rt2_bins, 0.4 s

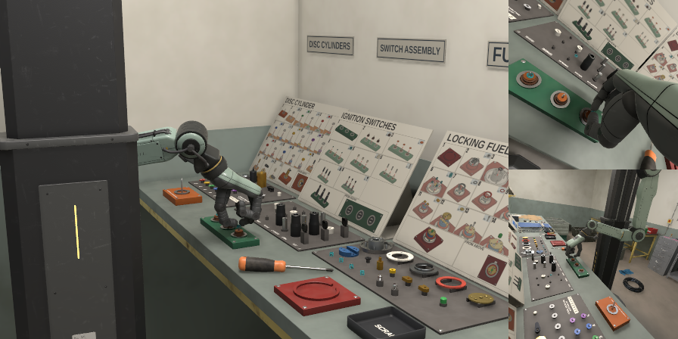R 13 -392 857, 0 1 -100, 9 -100 -1, 0, tips 22 43 129, 25 67 131, 8 52 81, -14 50 72. Base. Camera -1456 63 1347, 92 -31 -22, -32 -95 -1

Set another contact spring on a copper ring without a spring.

0 128 128 123 128 128 128 255 128 128 128 128 128 128 128 128 128 128 128 128 128 128 128
